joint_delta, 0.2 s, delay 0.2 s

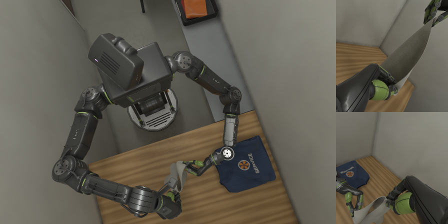R joints 119 28 -89 81 96 -73 49, 555 -50 473, -5 24 -97, 98 21 0, 0, tips 16 38 125, 22 50 126, 7 46 124, -13 47 122, -28 49 109. L joints 62 38 -63 78 135 -57 4, 502 39 264, -57 -75 -33, -80 60 2, 0, tips 17 -42 125, 24 -53 126, 6 -47 126, -13 -47 122, -28 -49 109. Torso joints 444. Base. Camera 323 18 1218, -11 5 -99, 41 91 0

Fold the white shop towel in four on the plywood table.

R498514494519485510509501t504537480i497478489m497492495r500500500l500500500 L536526473524480526520500t503463480i495521490m499511494r500500500l500499500
